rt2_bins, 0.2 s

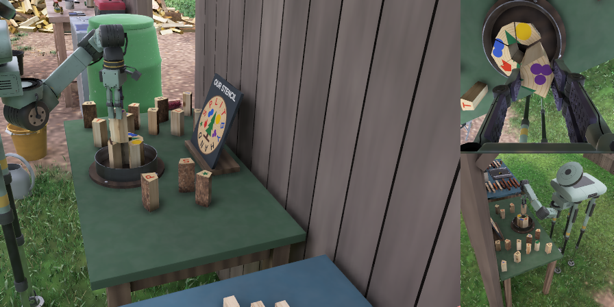R 501 -193 247, 1 0 -100, -52 -85 -1, 41. Base. Camera 232 -1570 775, 40 80 -44, 90 -43 4

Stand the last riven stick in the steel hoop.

0 126 122 126 128 128 127 181 128 128 128
